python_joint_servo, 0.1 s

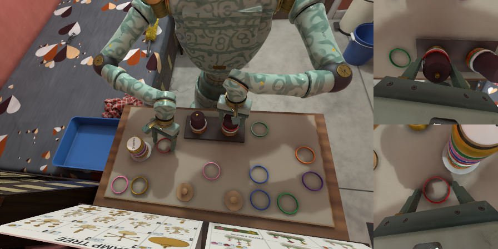R joints 77 41 -86 108 76 -102 -56, 541 -207 28, 38 -16 -91, -39 -92 0, 78. L joints 82 25 -80 112 108 -118 -68, 447 62 86, 9 -2 -100, -19 -98 0, 68. Torso joints 244. Base. Camera 829 23 785, -45 -17 -88, -13 98 -12
right.servo_j([1.344, 0.723, -1.493, 1.889, 1.319, -1.787, -0.971])
right.gripper.move(0.078)
left.servo_j([1.430, 0.442, -1.405, 1.960, 1.887, -2.054, -1.183])
left.gripper.move(0.068)
torso.move(0.244)
base.move(0.000, 0.000, 0.000)

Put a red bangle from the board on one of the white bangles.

right.servo_j([1.339, 0.721, -1.494, 1.883, 1.310, -1.779, -0.976])
left.servo_j([1.402, 0.442, -1.406, 1.952, 1.847, -2.040, -1.202])
left.gripper.move(0.062)
